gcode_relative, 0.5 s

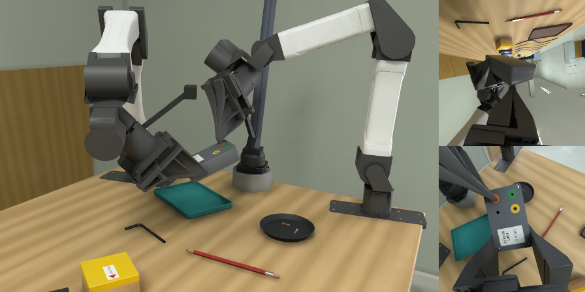R 286 -40 939, -40 55 -73, 79 61 2, 60. L 240 -10 986, 92 -15 -35, 27 90 33, 0. Camera 952 222 1178, -91 -30 -27, -32 95 2

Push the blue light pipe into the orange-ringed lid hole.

T1 G91 G1 X-0.5 Y0.4 Z3.2 A0.6 B0.9 C-0.5 S55.1
T2 G91 G1 X-1.9 Y4.3 Z-4.0 A1.9 B0.9 C-0.5 S0.0
